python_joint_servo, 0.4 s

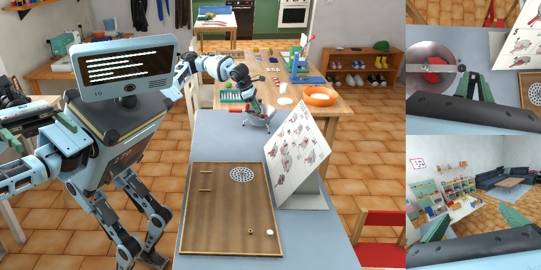R joints 93 93 18 133 84 -91 -139, 340 -418 492, 98 -13 -17, -11 -99 9, 110. L joints 80 110 -42 116 -89 65 31, 428 566 164, 46 14 -88, 28 -96 0, 21. Torso joints 304. Base. Camera 941 -700 823, -48 71 -51, 84 54 -3
right.servo_j([1.624, 1.617, 0.307, 2.330, 1.470, -1.588, -2.433])
right.gripper.move(0.110)
left.servo_j([1.399, 1.926, -0.729, 2.021, -1.555, 1.131, 0.538])
left.gripper.move(0.021)
torso.move(0.304)
base.move(0.000, 0.000, 0.000)

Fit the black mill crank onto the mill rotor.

right.servo_j([1.623, 1.620, 0.306, 2.329, 1.470, -1.586, -2.433])
left.servo_j([1.450, 2.043, -0.902, 1.879, -1.485, 1.041, 0.435])
left.gripper.move(0.011)
